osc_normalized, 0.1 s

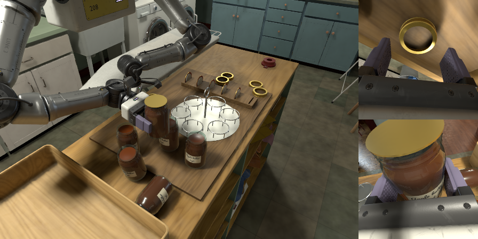R 462 -213 200, 99 -5 -15, -5 -100 0, 72. L 226 -66 71, 0 0 -100, 50 -87 0, 82. Base. Camera 837 -653 658, -43 65 -62, 83 56 0

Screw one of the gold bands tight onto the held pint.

[0.000, 0.000, 0.000, 0.000, 0.000, 0.000, -0.28, -0.003, 0.001, -0.020, 0.000, 0.000, 0.000, -0.75, 0.000, 0.000, 0.000]
